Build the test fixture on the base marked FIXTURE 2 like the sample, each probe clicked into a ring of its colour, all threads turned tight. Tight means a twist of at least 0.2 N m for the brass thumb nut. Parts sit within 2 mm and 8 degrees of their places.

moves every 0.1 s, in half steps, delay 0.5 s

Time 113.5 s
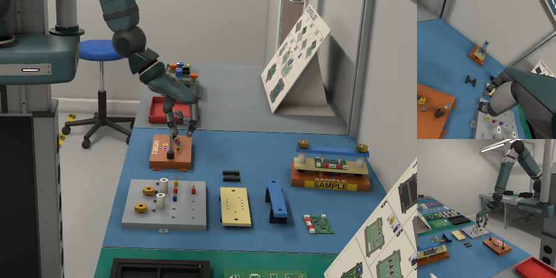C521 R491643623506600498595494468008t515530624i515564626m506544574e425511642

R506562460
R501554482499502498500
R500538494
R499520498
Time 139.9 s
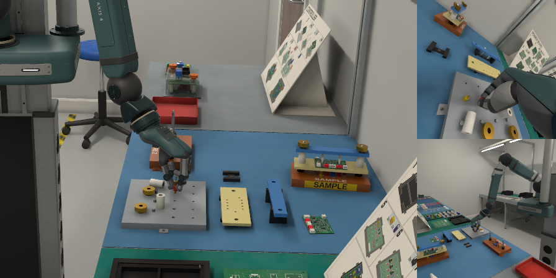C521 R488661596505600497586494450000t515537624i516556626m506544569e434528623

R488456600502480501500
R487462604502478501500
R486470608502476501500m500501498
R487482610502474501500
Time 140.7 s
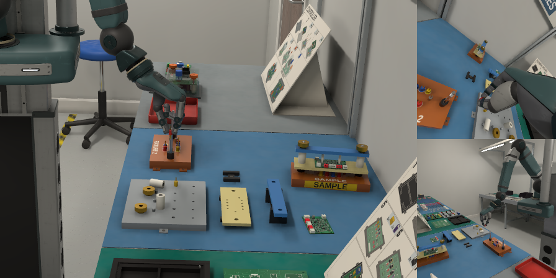C521 R483640629506600498595493471000t515537624i516556626m506544564e422508642

R496584553500486500500
R499574529
R498552514
R497526505
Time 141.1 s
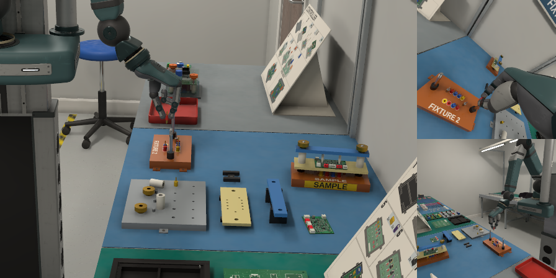C521 R480641651506600499599494490000t515537624i516556626m506545562e421506652

R497508503500500500500
hold
R500500500
hold
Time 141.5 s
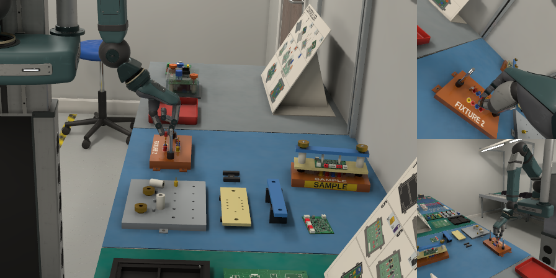C521 R479656660506600500600494498000t515537624i516556626m506545562e435517657

R500502500
R500504500
R500506500
R500508500
R500508500
R500508500
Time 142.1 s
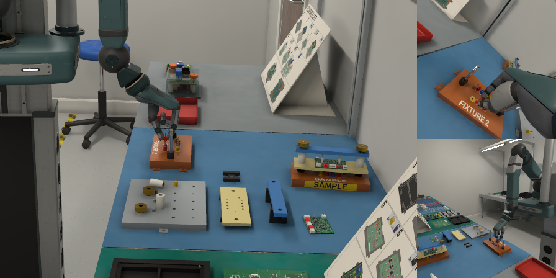C521 R479658660506600500600494498000t515537624i516556626m506545562e437520657

hold
R498504499
hold
hold
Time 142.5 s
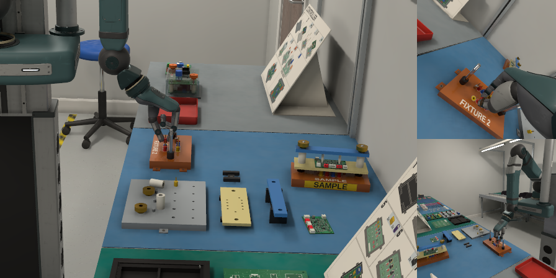C521 R479660660506600500600494498000t515537624i516556626m506545562e438521657

R500504500t503515495i503486495
R500506500t503517494i503483494
R498508499t503518493i503483493
R498508499
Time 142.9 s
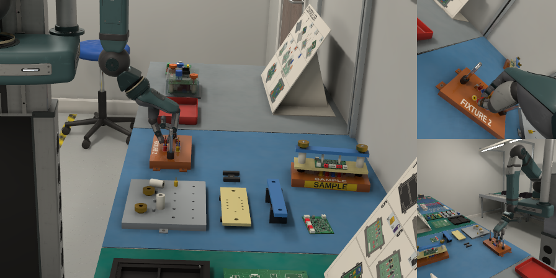C521 R479661660506600500600494498000t515537624i516556626m506545562e439522657

hold
hold
R498502499t502512496i501486495
R498500499t501504499i500495499
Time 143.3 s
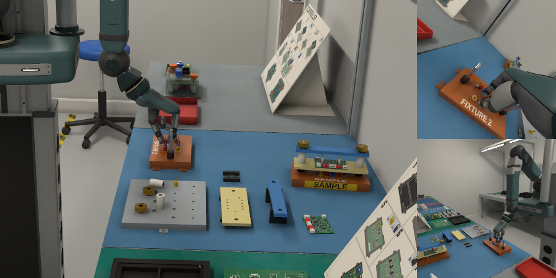C521 R479661660506600500600494498000t515538624i517556626m506545562e439522657

Rt500499500i500501500
R500500500t500497500i500503500
R500494500t500495500i500504499
R498486499t500492500i498507499m500499505
